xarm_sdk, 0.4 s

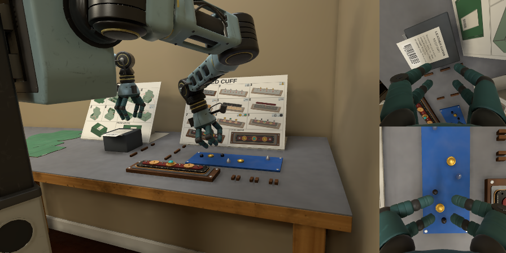R 480 -73 43, 11 -32 -94, -93 -36 1, 26, tips 19 -21 109, 19 21 109, -19 21 109, -19 -21 109. L 398 294 140, 0 0 -100, 100 2 0, 40, tips 19 28 131, 19 -28 131, -19 -28 131, -19 28 131. Base. Camera -164 -610 293, 69 70 -20, 70 -71 -6
right.set_servo_cartesian([480.3, -73.3, 43.2, 179.4, -19.8, -68.8])
right.set_gripper_position(198)
right.move_thumb(18.6, -21.1, 108.7)
right.move_index(18.6, 21.1, 109.0)
right.move_middle(-18.6, 20.6, 108.7)
right.move_ring(-18.6, -21.1, 108.9)
left.set_servo_cartesian([397.8, 294.1, 140.5, -179.9, 0.0, 91.1])
left.set_gripper_position(304)
left.move_thumb(18.6, 28.0, 131.0)
left.move_index(18.6, -28.1, 131.3)
left.move_middle(-18.6, -27.8, 131.4)
left.move_ring(-18.6, 27.9, 131.3)
base.move(0.0, 0.0, 0.0)

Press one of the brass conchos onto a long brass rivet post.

right.set_servo_cartesian([487.3, -74.0, 31.5, 180.0, -19.9, -68.9])
right.move_thumb(18.6, -21.2, 108.7)
right.move_index(18.6, 21.5, 109.0)
right.move_middle(-18.6, 20.4, 108.5)
right.move_ring(-18.6, -21.0, 108.7)
left.set_servo_cartesian([397.6, 294.1, 140.5, -179.9, 0.0, 91.1])
left.set_gripper_position(306)
left.move_thumb(18.6, 28.4, 131.0)
left.move_index(18.6, -28.2, 131.2)
left.move_middle(-18.6, -27.6, 131.3)
left.move_ring(-18.6, 28.0, 131.2)
base.move(0.0, -0.1, 0.0)
